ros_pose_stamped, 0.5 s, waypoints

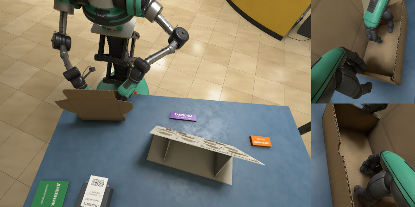R 569 70 798, 6 -2 -100, 49 87 1, 35, tips 15 25 124, 21 76 125, 4 74 125, -12 75 121, -28 77 109. L 530 237 870, 2 -1 -100, -77 64 -2, 30, tips 15 -24 124, 21 -71 125, 4 -68 123, -13 -71 122, -28 -73 109. Base. Camera 994 458 1631, -52 -6 -85, -18 98 4
right_pose: {position: {x: 0.5688, y: 0.0701, z: 0.7976}, orientation: {x: 0.253, y: 0.967, z: 0.000, w: 0.029}}
right_gripper: {position: 0.0353}
right_thumb: {thumb_x: 0.0153, thumb_y: 0.0246, thumb_z: 0.1236}
right_index: {index_x: 0.0208, index_y: 0.0762, index_z: 0.1254}
right_middle: {middle_x: 0.0041, middle_y: 0.0736, middle_z: 0.1249}
right_ring: {ring_x: -0.0123, ring_y: 0.0748, ring_z: 0.1212}
right_little: {little_x: -0.0276, little_y: 0.0769, little_z: 0.1092}
left_pose: {position: {x: 0.5296, y: 0.2371, z: 0.8698}, orientation: {x: -0.426, y: 0.904, z: -0.009, w: 0.009}}
left_gripper: {position: 0.0304}
left_thumb: {thumb_x: 0.0152, thumb_y: -0.0237, thumb_z: 0.1241}
left_index: {index_x: 0.0206, index_y: -0.0705, index_z: 0.1251}
left_middle: {middle_x: 0.0041, middle_y: -0.0676, middle_z: 0.1228}
left_ring: {ring_x: -0.0128, ring_y: -0.0708, ring_z: 0.1217}
left_little: {little_x: -0.0278, little_y: -0.0732, little_z: 0.1094}
base: {forward: 0.0000, left: 0.0000, turn_left: 0.000}

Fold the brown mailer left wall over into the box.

right_pose: {position: {x: 0.5690, y: 0.0678, z: 0.7889}, orientation: {x: 0.253, y: 0.967, z: -0.011, w: 0.026}}
right_gripper: {position: 0.0412}
right_thumb: {thumb_x: 0.0153, thumb_y: 0.0171, thumb_z: 0.1250}
right_index: {index_x: 0.0210, index_y: 0.0728, index_z: 0.1258}
right_middle: {middle_x: 0.0042, middle_y: 0.0738, middle_z: 0.1249}
right_little: {little_x: -0.0275, little_y: 0.0771, little_z: 0.1092}
left_pose: {position: {x: 0.5286, y: 0.2388, z: 0.8545}, orientation: {x: -0.427, y: 0.904, z: -0.002, w: 0.000}}
left_gripper: {position: 0.0336}
left_thumb: {thumb_x: 0.0158, thumb_y: -0.0239, thumb_z: 0.1237}
left_index: {index_x: 0.0206, index_y: -0.0706, index_z: 0.1250}
left_middle: {middle_x: 0.0038, middle_y: -0.0743, middle_z: 0.1281}
left_ring: {ring_x: -0.0135, ring_y: -0.0700, ring_z: 0.1211}
left_little: {little_x: -0.0278, little_y: -0.0738, little_z: 0.1095}
base: {forward: -0.0001, left: 0.0000, turn_left: 0.000}
